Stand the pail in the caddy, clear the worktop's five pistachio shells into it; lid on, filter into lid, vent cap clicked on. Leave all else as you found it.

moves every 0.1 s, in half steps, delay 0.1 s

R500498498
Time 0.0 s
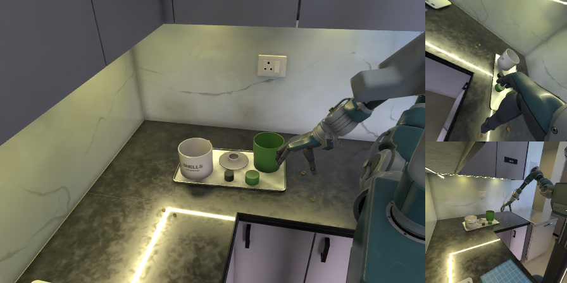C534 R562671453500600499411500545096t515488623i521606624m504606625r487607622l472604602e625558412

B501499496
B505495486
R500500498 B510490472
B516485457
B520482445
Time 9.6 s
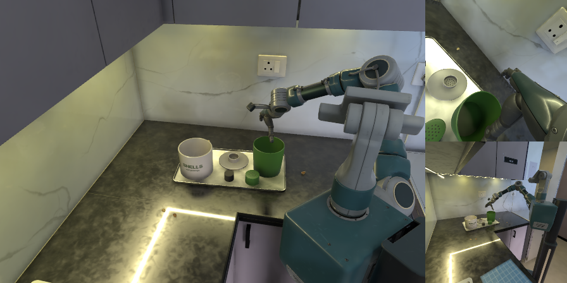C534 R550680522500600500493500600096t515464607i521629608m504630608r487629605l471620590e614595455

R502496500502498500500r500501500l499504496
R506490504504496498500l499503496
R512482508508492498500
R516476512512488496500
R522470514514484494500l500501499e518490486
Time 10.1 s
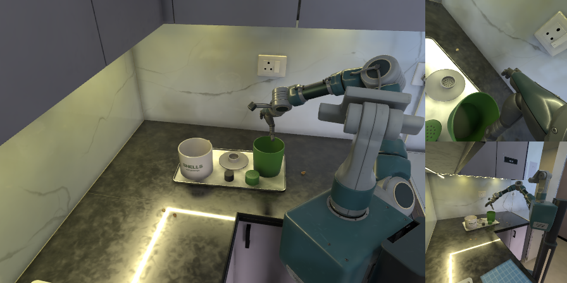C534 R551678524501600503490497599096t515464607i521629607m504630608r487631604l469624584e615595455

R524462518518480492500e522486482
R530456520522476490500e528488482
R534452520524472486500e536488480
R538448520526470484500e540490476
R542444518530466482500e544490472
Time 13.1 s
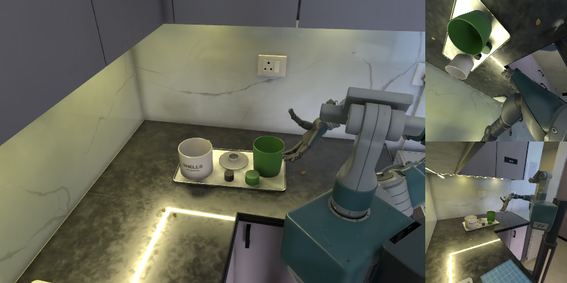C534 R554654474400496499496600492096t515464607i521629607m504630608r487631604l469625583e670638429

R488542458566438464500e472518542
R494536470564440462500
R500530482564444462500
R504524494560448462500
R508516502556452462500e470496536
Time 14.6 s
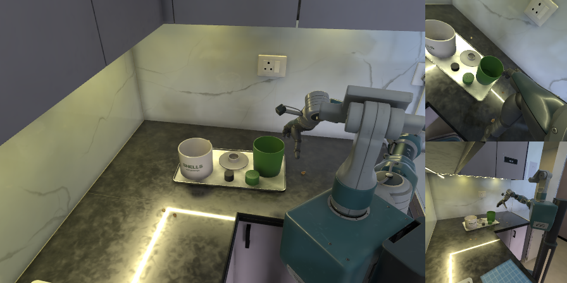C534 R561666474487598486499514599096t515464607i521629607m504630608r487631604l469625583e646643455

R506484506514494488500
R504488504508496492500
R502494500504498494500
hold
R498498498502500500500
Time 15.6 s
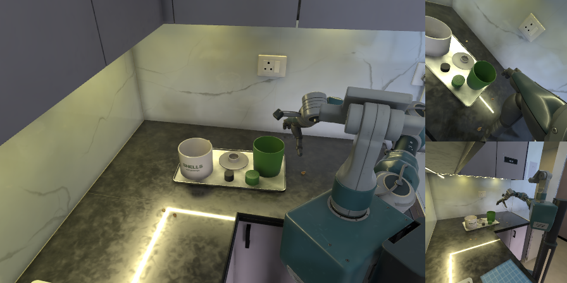C534 R564663477500600500493500600096t515464607i521629607m504630608r487631604l469625583e647630454

R482516546t500503502i500498501m500499500r500496504
R474526568t500510507i500494504m500497502
R468534580t500501501i500501500m500499500
R468540588t500506504i500496502m500497502
R466542588t500497498i500501500m500499501
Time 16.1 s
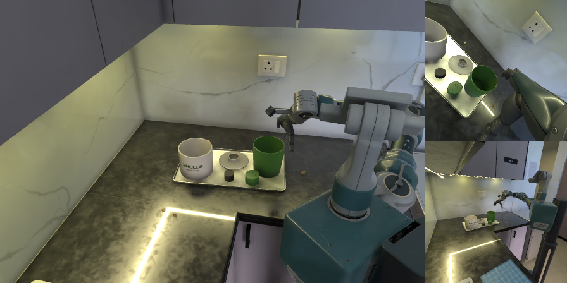C534 R559667490500600499494501600096t515470612i521625611m504628610r487627608l470622587e643631457

R468544586t500502502i500497502e462510522
R470546580t500508505i500495503m500498501e464508520
R478544560t500498499i500501500m500500501
R486540536
R492522516i500504498
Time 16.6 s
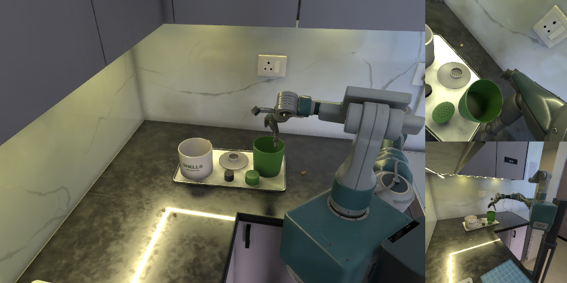C534 R551680512500600499494501600096t515474615i521622613m504626611r487627608l470622587e633634463

Rt500497498
hold
hold
hold
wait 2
R496510496
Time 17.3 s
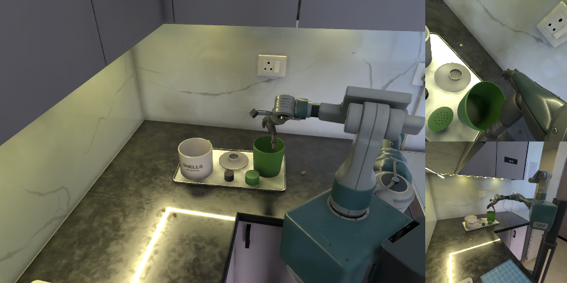C534 R550683514500600500494500600096t515468610i521626611m504627612r487627608l470622587e632635463

R492522496
R492530496
R496530496
R500528496
R500522496
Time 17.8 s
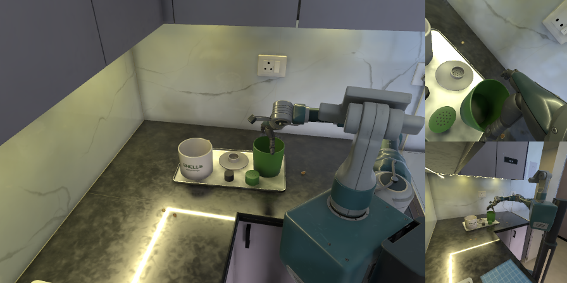C534 R549689514500600500494500600096t515468610i521626611m504627612r487627608l470622587e631637464

R500512498
hold
hold
Rt500502502i500496503m500497502r500496503l501497503
Rt500508506i500491507m500491507r500490507l502492508
Rt500512508i500487509m500488509r500487509l501489510
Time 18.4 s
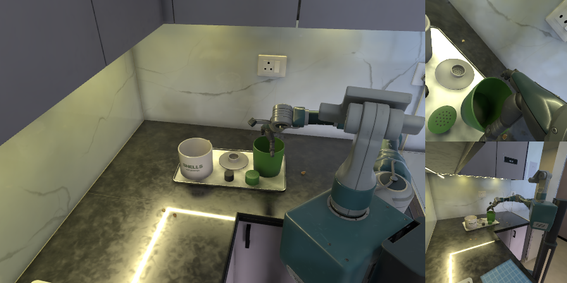C534 R549691514500600500494500600096t515468610i521626611m504627612r487627608l470622587e631638464

R500500496i500487508m500488508r500488508l501490509
Rt500498500i500489507m500488507r500489507l500490508
Rt500497497i500498500m500501498r500497502l500498502
Rt500501499i500497500m500503497
Rt500508503i500496501m500499500r500501499l500501499
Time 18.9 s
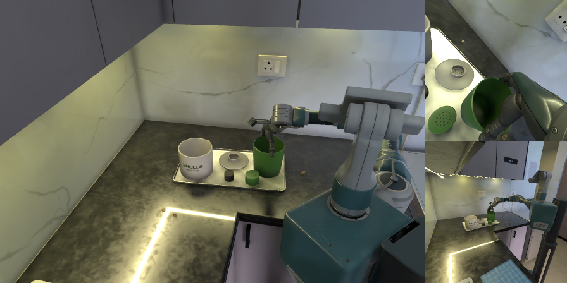C534 R549691514500600500494500600096t515472615i521613621m504612622r487610620l472607600e632638464

Rt500513506i500494503m500495503r500496502l500496503
Ri499493504
Rt500510504i499490504
R498500498t499510503i499489504m500495501
Rt498511503i499488504r501496501
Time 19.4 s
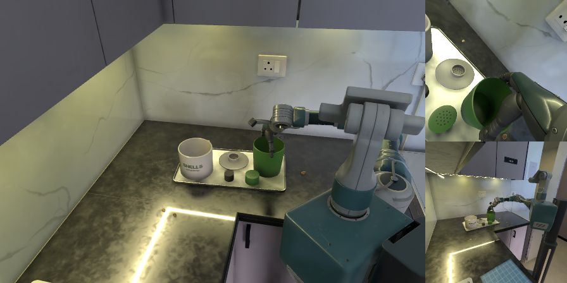C534 R550691514500600500494500600096t516478618i521615620m504613622r487610621l472604602e632638464

Rt497511503m501494501
R498496498
R496492498
R494488498t497511503i499487505
R492480496500500500500
R490472496
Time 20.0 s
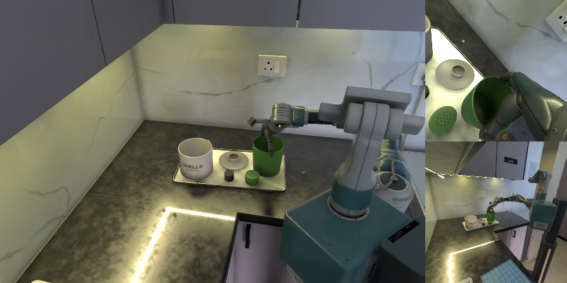C534 R549690514500600500494500600096t516479618i521615619m504614622r487610620l472604602e631638464

R482462498
R460446500500494500500t496510503m501493502r501495501
R436432502500488500500
R420428502500484500500
R414430502500482500500
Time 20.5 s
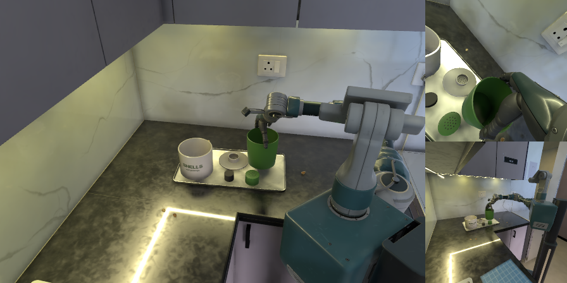C534 R541679515500600499490501599096t515479618i521615620m504613622r487610620l472604602e624633466

R412432502502480500500
R414432502502478500500
R412436502500476500500
R410438504500476502500
R404448502502478502500
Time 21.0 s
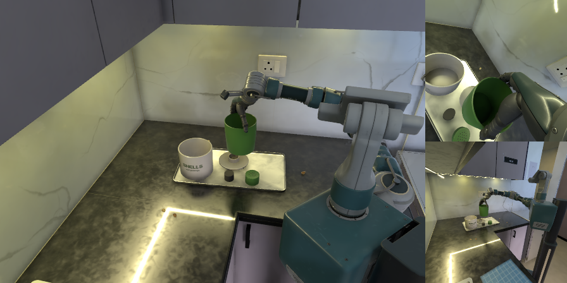C534 R518662516500600499471501596096t515479618i521615620m504613622r487610620l472604602e605626469

R402460502502478500500
R398484502502478500500
R396504504502480502500t497510502i499488504
R396518504500482502500
R400522502500486500500
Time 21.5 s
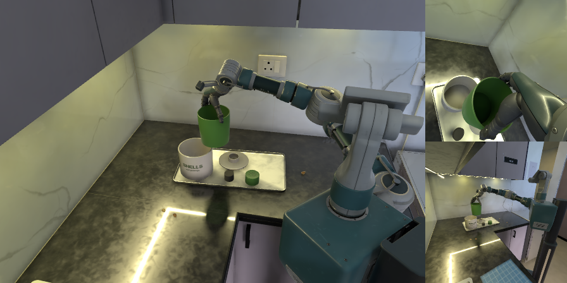C534 R492655518500600499452501588096t515479618i521615620m504613622r487610620l472604602e580623467

R418520500502490500500
R440514500
R472508500502498502500
R492502498
hold
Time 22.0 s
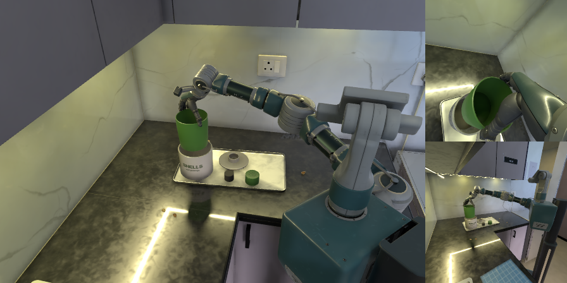C534 R473659519500600499445501584096t515479618i522615620m504613622r487610620l472604602e560625461

hold
Rt497508502r501494502
hold
hold
hold
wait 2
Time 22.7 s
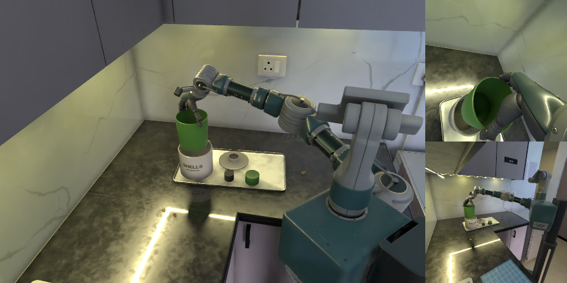C534 R473659519500600500445500584096t515479618i521614620m504613622r487609620l472604602e560626461

R500500494
hold
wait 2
R506498482
R508498470
R508496474
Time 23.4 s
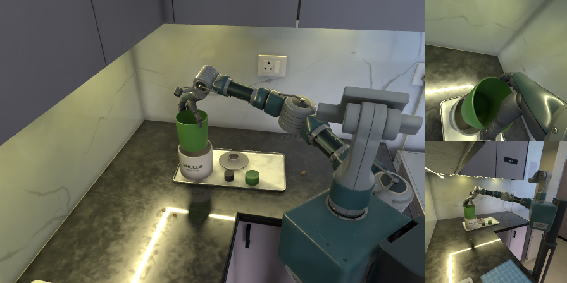C534 R473659518500600499445500584096t515479618i522614620m504613622r487609620l472604602e562626462

hold
Rt498508502i498489504m500493501r501493502
R498500496
hold
hold
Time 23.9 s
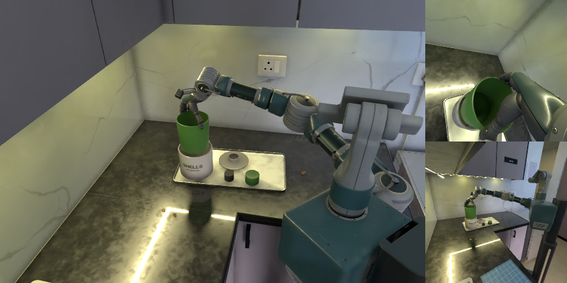C534 R474659515500600500445500584096t515478618i521614620m504613622r487609621l472604602e564625463

hold
R500524498
R498550500
R500570500
R500574498
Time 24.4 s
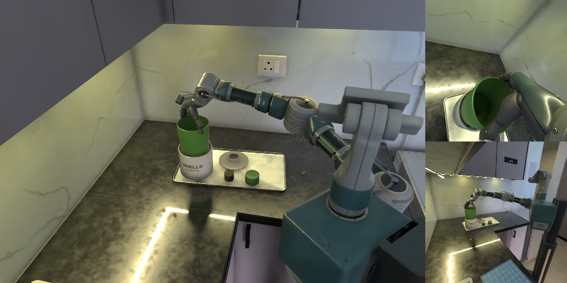C534 R474666516500600500445500584096t516478618i521614620m504613622r487609621l472604602e565628464

R502578496
R500574494t496508502m501494501
R500558494
R500542496
R500528498
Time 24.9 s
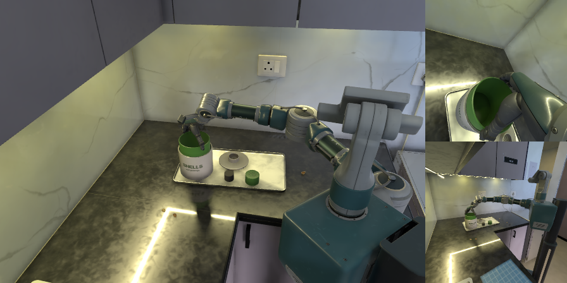C534 R474685516500600499445500584096t515478618i521614620m504612622r487609621l472604602e567637465

R500520496
R500510496
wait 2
R500498496
Rt501506503i499493503m500496501r501495502
Rt498502501i500498501m500499500r500498501
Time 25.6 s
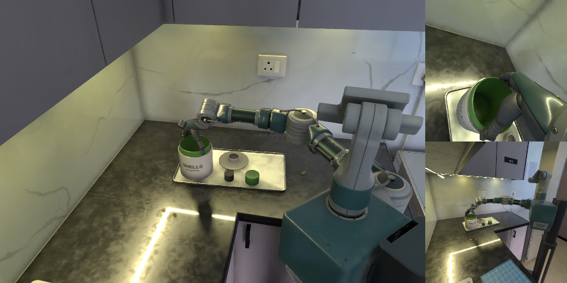C534 R474689516500600500445500584096t515478618i521614620m504612622r487609621l472604602e567639466

Rt499500500i500501500m500501500r500501500
Rt498499499i500501499m500501499r500502499l500502499
Rt500498499i500501499m500502499r500502498l500503498
Rt500498498i500502498m500502498r500502498l500503498
Rt501495497i500506495m500507495r500507495l500507495
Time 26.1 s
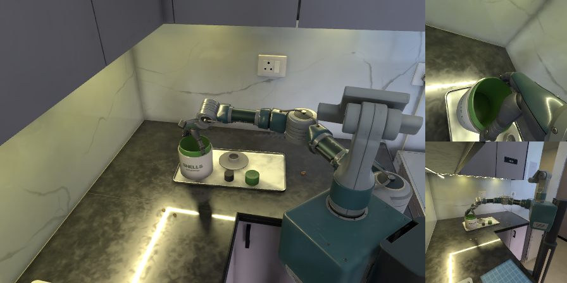C534 R474689516500600500445500584096t515476617i521616619m504614621r487611620l472606601e567639466

Rt497496497r501509494l500512491
Rt500499499i500503498m500504497r500508494
Rr500505497
R500496496i500499501
R500480496
